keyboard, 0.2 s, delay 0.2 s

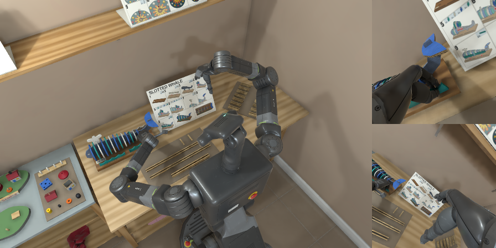R 47 844 897, 0 100 0, -53 0 85, 96, tips 15 -12 123, 21 106 124, 4 106 125, -13 107 122, -28 104 102. L -293 1303 898, -3 99 16, 54 16 -83, 1, tips 14 -38 125, 24 -54 126, 6 -55 125, -10 -43 55, -22 -42 51. Base. Camera 1360, -4 79 62, 100 4 0

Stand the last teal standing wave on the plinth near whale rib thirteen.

L> f3 k1 j1 x1
